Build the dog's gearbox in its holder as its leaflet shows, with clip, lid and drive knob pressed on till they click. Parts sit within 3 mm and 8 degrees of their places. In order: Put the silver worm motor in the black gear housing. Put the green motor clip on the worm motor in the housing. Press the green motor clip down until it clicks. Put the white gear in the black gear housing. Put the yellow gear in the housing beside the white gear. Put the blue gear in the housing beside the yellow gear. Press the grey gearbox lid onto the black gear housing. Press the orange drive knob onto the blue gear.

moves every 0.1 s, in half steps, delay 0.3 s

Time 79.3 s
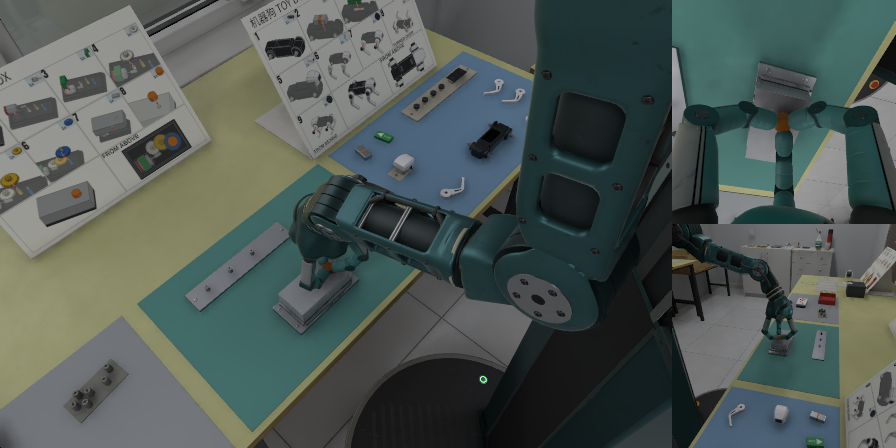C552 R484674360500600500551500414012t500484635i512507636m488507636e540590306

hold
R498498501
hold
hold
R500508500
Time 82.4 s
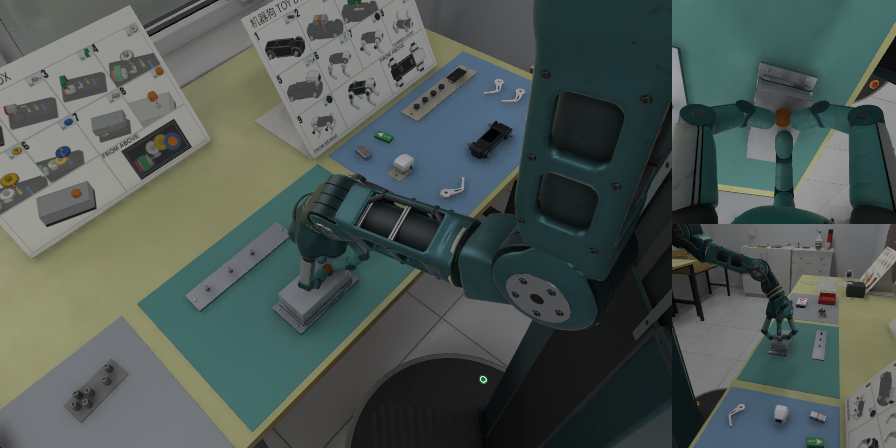C552 R484673360500600500551500414017t500481635i514508635m486508635e540590306

R518476481
hold
hold
hold
hold
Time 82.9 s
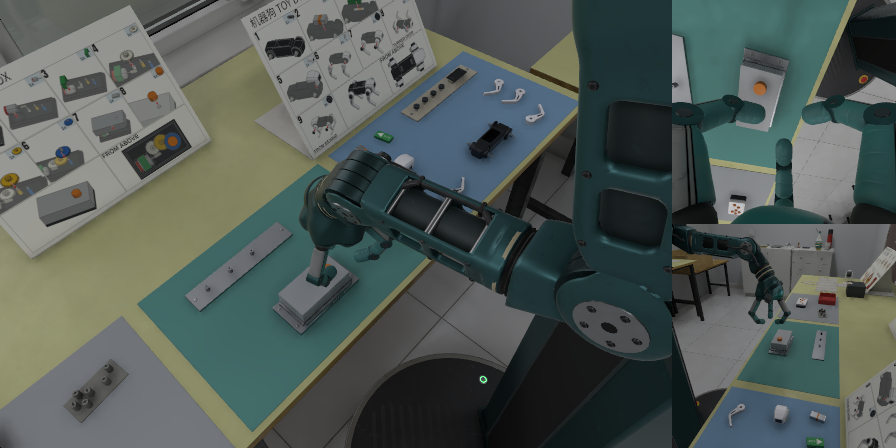C552 R490659354500600500551501414040t500471636i525514636m475514636e550587298

hold
hold
hold
hold
hold
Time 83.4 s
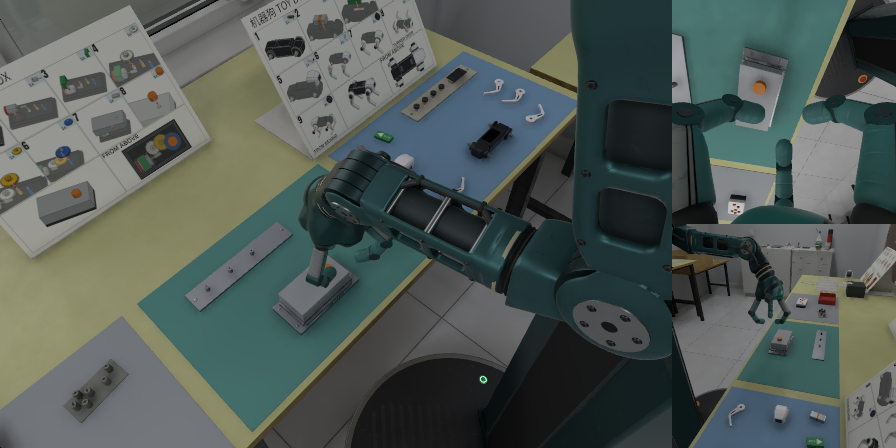C552 R490659354500600500551500414041t500471636i525514636m475514636e550587299

hold
hold
hold
hold
hold
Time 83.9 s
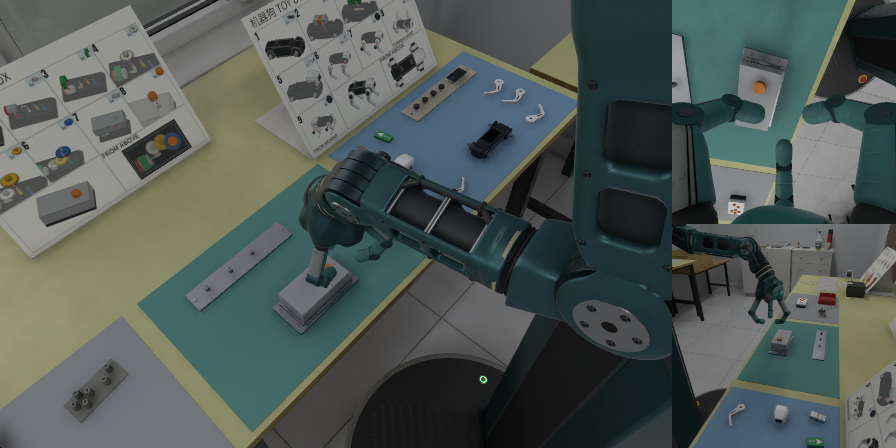C552 R490659354500600500551500414041t500471636i525514636m475514636e550587299

hold
hold
hold
hold
hold
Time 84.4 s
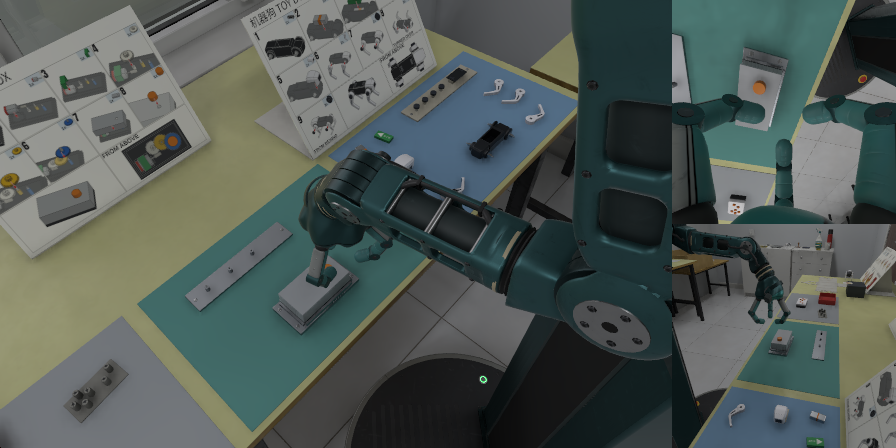C552 R490659354500600500551500414041t500471636i525514636m475514636e550587299

done
